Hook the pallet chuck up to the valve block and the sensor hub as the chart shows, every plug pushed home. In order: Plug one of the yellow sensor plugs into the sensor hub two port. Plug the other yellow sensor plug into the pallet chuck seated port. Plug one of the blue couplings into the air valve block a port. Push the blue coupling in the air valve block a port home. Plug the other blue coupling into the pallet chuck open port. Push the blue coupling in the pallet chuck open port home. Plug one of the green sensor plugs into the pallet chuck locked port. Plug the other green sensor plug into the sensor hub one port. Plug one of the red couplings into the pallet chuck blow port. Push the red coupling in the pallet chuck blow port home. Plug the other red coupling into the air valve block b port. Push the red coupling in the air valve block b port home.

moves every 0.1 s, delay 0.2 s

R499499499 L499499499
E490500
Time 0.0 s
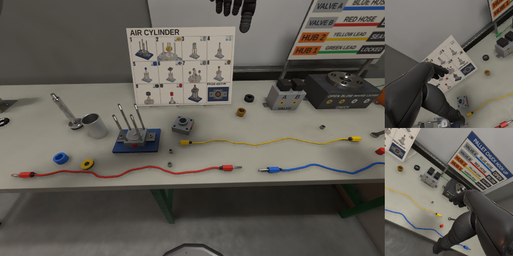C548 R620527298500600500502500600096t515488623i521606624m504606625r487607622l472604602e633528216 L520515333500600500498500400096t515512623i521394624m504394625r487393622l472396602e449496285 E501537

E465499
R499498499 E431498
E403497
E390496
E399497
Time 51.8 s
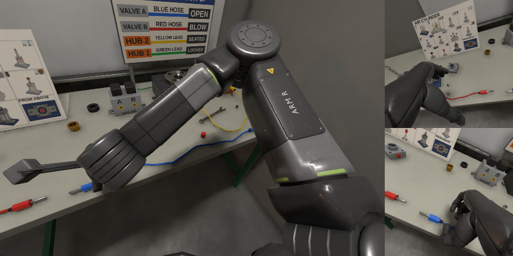C545 R446597297472595486456500590017t517525606i517570607m506544574r490540566l479539560e530524329 L392548258523595521567500426096t515512623i521394624m504394625r487393622l472396602e380544165 E467536

R492518496
R497515498
R500514500
R501511500
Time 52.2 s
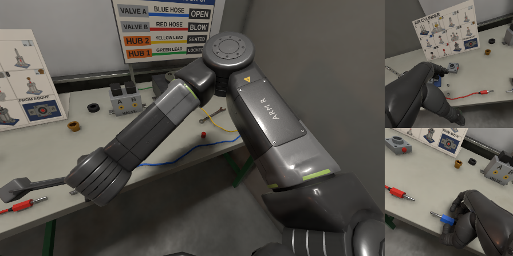C545 R441606295473595486455500589017t517525606i517570607m506544574r490540566l479539560e521530327 L392548258523595521567500426096t515512623i521394624m504394625r487393622l472396602e380544165 E467536

hold
R502503499
hold
Rm500500503
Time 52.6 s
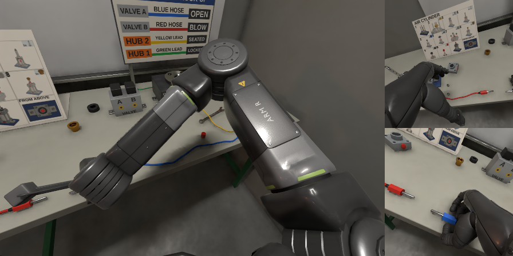C545 R440609296472595486455500589017t517525606i517570607m506544572r490540566l479539560e519533328 L392548258523595521567500426096t515512623i521394624m504394625r487393622l472396602e380544165 E467536

hold
Rt500505500i500495500
Rm500500502
Ri501495500
Ri500495500
Ri500495500
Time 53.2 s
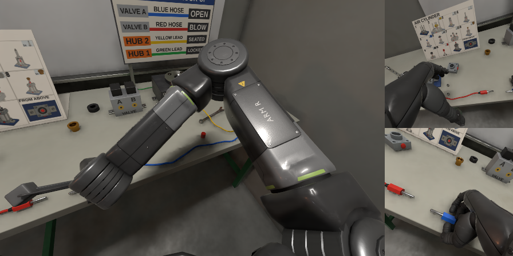C545 R440609296472595486455500589012t517528606i517566608m506543572r490540566l479539560e519533328 L392548258523595521567500426096t515512623i521394624m504394625r487393622l472396602e380544165 E467536

Rt500496500i501495500
Ri501495500
Ri501495500
Rt501506498i501496497m500500501r500500499l500500499
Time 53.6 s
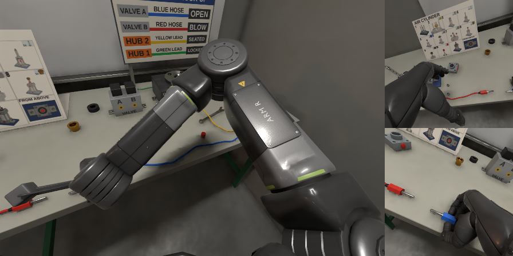C545 R440609296472595486455500589008t517528606i518561608m506543572r490540566l479539560e519533328 L392548258523595521567500426096t515512623i521394624m504394625r487393622l472396602e380544165 E467536

Rt501513496i501492494m500500498r500500497l500500497
Rt501518494i502488492m500500497l501500497
Rt501514494m500500497r500500497
Rt501515494i503485492m500500497r500500497l501501497
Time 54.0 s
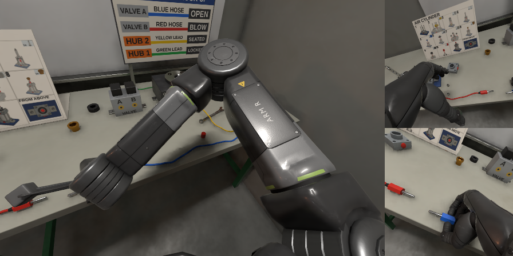C545 R440609295472595486455500589006t518530605i519557607m506543572r490540565l479539558e519533328 L392548258523595521567500426096t515512623i521394624m504394625r487393622l472396602e380544165 E467536

Rm500500497
Rt501514493m500500497r500500497l500500498
Rm500500497r500501497l500500498
hold
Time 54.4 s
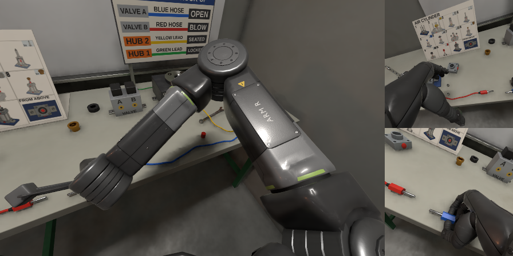C545 R440609295472595486455500589003t518532606i519558607m506543568r490540561l479540555e519533328 L392548258523595521567500426096t515512623i521394624m504394625r487393622l472396602e380544165 E467536

R501500500i503485492m500501498r500501498l500501498
R501490501
R501479502
R501470509500502501500m500501499r499501499l500501499
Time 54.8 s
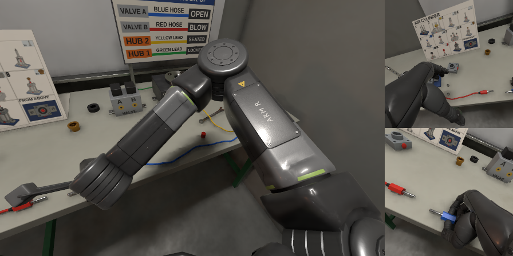C545 R440609295472595486455500589003t518533606i519558607m506544565r490541558l479540553e519533328 L392548258523595521567500426096t515512623i521394624m504394625r487393622l472396602e380544165 E467536

R501470517500505501500
R500475534500511501500
R499482548500515502500t502514491m500500499r500501499
R499486557499518502500e516496504
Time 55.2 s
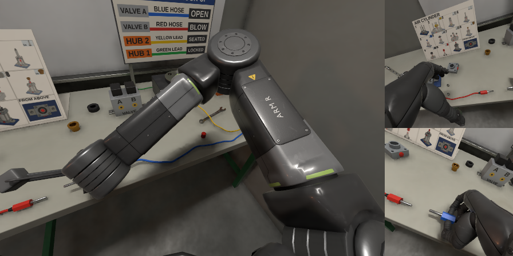C545 R440600298471595487457500590004t517532607i519558607m506545563r490542557l478541551e524528328 L392548258523595521567500426096t515512623i521394624m504394625r487393622l472396602e380544165 E467536

R500488560499518502500
R501488558500518502500
R502489553500518502500
R504493541500517502500
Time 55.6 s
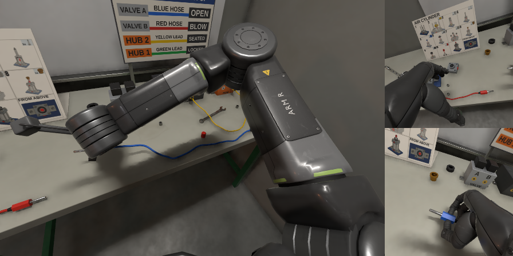C545 R439594319467594492478500598004t518533607i519558607m506545562r490543556l478542551e530525329 L392548257523595521567500426096t515512623i521394624m504394625r487393622l472396602e380544165 E467536

R506496528500517501500
R506499517500518500500
R506499511500520499500
R506500509500521499500
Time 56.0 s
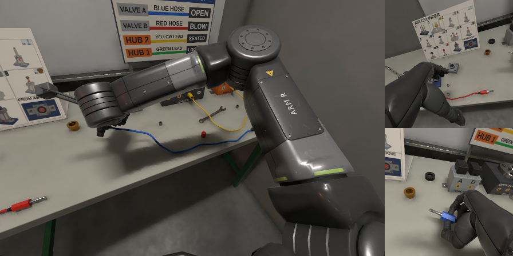C545 R440591336464593500501500600004t518533607i519558607m506545562r490543556l478542551e532526329 L392547257523595521567500426096t515512623i521394624m504394625r487393622l472396602e380544164 E467536

R506500509500521499500
R507501510500522499500
R508501509500522499500t501514490i503485492
R508501509499521499500
